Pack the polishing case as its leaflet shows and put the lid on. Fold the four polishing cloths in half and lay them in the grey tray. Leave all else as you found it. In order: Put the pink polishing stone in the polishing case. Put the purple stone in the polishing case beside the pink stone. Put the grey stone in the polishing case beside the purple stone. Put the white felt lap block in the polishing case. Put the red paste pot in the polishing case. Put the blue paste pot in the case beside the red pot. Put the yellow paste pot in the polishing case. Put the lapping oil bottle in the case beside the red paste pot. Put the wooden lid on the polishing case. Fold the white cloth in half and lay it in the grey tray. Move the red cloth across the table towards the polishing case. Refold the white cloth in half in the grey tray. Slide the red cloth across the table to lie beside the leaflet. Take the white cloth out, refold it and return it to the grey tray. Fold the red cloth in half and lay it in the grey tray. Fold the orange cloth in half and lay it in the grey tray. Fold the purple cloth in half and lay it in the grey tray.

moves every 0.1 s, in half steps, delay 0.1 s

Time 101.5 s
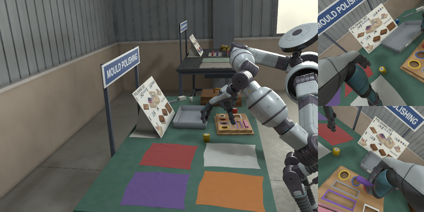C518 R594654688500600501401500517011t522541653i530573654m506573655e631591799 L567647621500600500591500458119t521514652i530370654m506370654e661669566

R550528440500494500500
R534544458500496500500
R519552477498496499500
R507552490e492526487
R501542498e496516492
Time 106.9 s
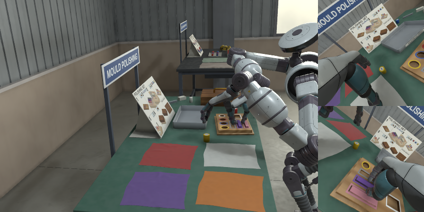C518 R605670674501600500400501510021t521536653i530578654m505577655e626598786 L566647621500600500591500458119t521514652i530370654m506370654e661669566

R499460502t500501500i500501500m500502500
R495446507t500502500
R490440515500502500500e511466515
R474446538500508500500e514470532
R460458560500512500500e517478549
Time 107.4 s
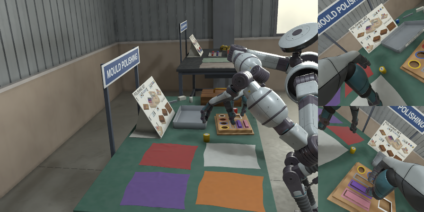C518 R604658676500600500401500511022t521537654i530579654m505579655e628593788 L566647621500600500591500458119t521514652i530370654m506370654e661669566

R448478578500514500500e517496563
R443492585500514500500e519498567
R441500588500516500500
R444502588500516500500
R442500586502516501500
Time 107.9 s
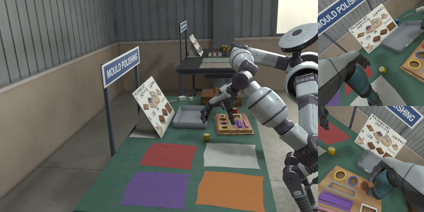C518 R590654696500600500403500523022t521537654i530579654m505579655e632591803 L567647621500600500591500458119t521514652i530370654m506370654e661669566

R442500586502516501500e521502554
R441500588502518501500e522498549
R443500589500518500500e522504549
R444502588500516500500e521506547
R442500586500516500500e521506544
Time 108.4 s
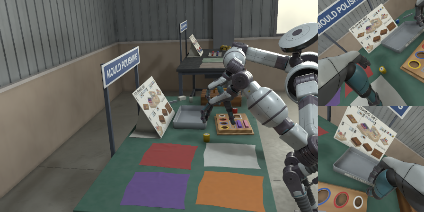C518 R576654718501600500407501537022t521537654i530579654m505579655e637593817 L567647621500600500591500458119t521514652i530370654m506370654e661669566

R442500586502516501500e520502538
R442500586502516501500
R444500588502516501500
R444502588500516500500
R441500588500516500500e517506529
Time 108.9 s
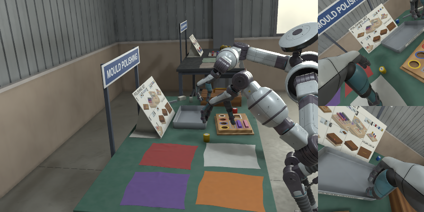C518 R561654740501600500413500549022t521537654i530579654m505579655e642595827 L567647621500600500591500458119t521514652i530370654m506370654e661669566

R442500586502516501500e512504521
R442498586500516503500e512500518
R443500585500516503500
R441500588502516501500
R441502588502516501500
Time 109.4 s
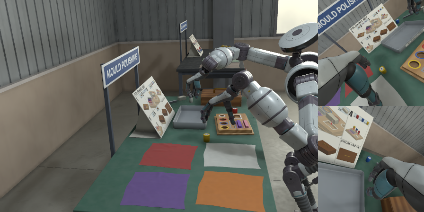C518 R547654762500600500421500561022t521537654i530579654m505579655e645596832 L567647621500600500591500458119t521514652i530370654m506370654e661669566

R441502588502516501500e503508507
R442500586499518502500e502504504
R443498585499518502500e500502497
R443502585502516501500e493508495
R442502586502516501500e490508490
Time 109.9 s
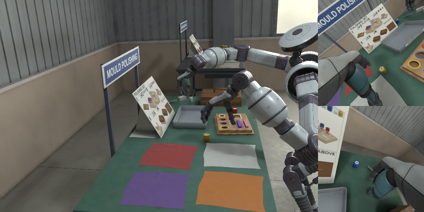C518 R532654784501600499430501572022t521537654i530579654m505579655e645599833 L567647621500600500591500458119t521514652i530370654m506370654e661668566

R441500588502516501500
R442502586500516503500
R442504584500516503500
R447520575500514503500e483516476
R454536566503512502500
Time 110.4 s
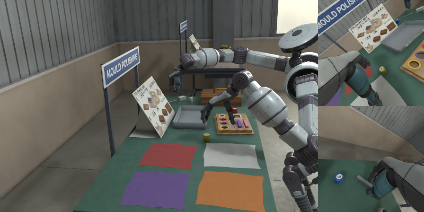C518 R518655806501600499441501581022t521537654i530579654m505579655e642602829 L567647621500600500591500458119t521514652i530370654m506370654e661669566

R469552544503508502500
R482562526
R489556512
R495546504
R500530500
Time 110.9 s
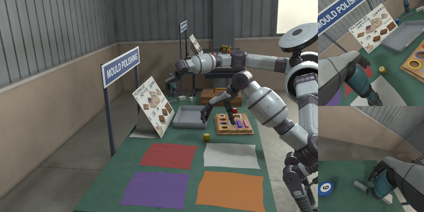C518 R512668815501600500445500583022t521537654i530579655m505579655e638609825 L566647621500600500591500458119t521514652i530370654m506370654e661669566

R500520500
hold
hold
hold
R500500500t500499499i500501500
R500504500t500496499i500504500m500504499
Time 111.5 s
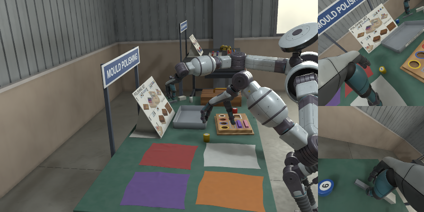C518 R512671815500600501445500583022t521537654i530579654m505579655e638612826 L567647621500600500591500458119t521514652i530370654m506370654e661669566

R500510500m500504500
R500512500t500497500
R500512500
R500512500
R500514500e498500499
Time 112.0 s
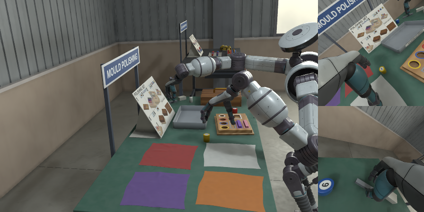C518 R512673815500600501445500583029t521533653i530583655m505583655e638613826 L566647621500600500591500458119t521514652i530370654m506370654e661669566

R500514500
R500512500
R500510500
R500510500
R500508500
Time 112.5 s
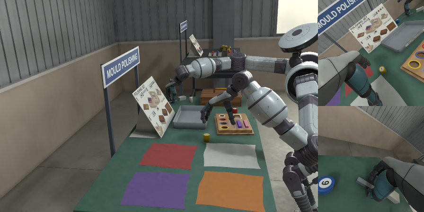C518 R512676815500600501445500583029t521533653i530583655m505583655e638614826 L567647621500600500591500458119t521514652i530370654m506370654e661669566

R500506500
hold
R500504500
hold
R500504500
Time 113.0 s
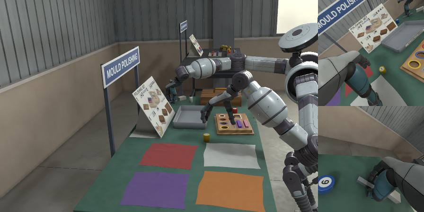C518 R511678815500600501445500583029t521533653i530583655m505583655e638615826 L567647621500600500591500458119t521514652i530370654m506370654e661669566

hold
R501504498
hold
R500504500
R500500500i499500500
Ri499501500
hold
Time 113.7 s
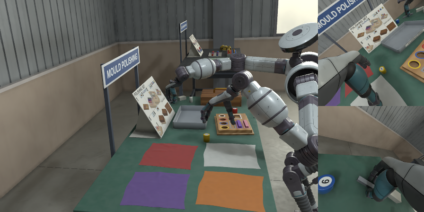C518 R512678815500600501445500583030t521533653i530583654m505583655e638615826 L567647621500600500591500458119t521514652i530370654m506370654e661669566

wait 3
Rt500502500i500498500m500497500
Rt500505500i500496500m500494500
Ri500495500
Rt500504500i501495500m500494500
Rt500503500i501495500m500494500
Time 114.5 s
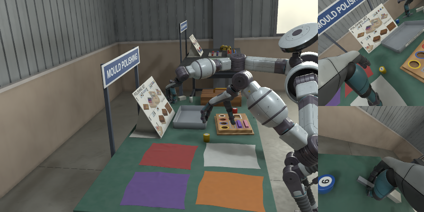C518 R512678815500600501445500583021t521537653i529579655m505577655e638615826 L567647621500600500591500458119t521514652i530370654m506370654e661669566

Rt500503500i500495500m500494500
Rt500504500i500495500m500494499
Rt500499500i500495500m500499499
Ri500495500
Rt500505499i500498499m501497499
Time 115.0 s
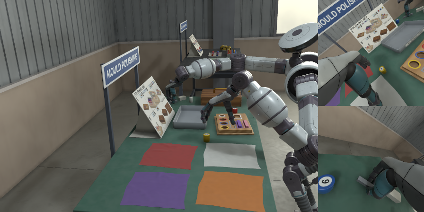C518 R512678815500600501445500583014t521538653i530573655m505572655e638615826 L567647621500600500591500458119t521514652i530370654m506370654e661669566

Rt501512497i500496498m501495499
Rt501517496i499493497m501494498
hold
Ri500492497
hold
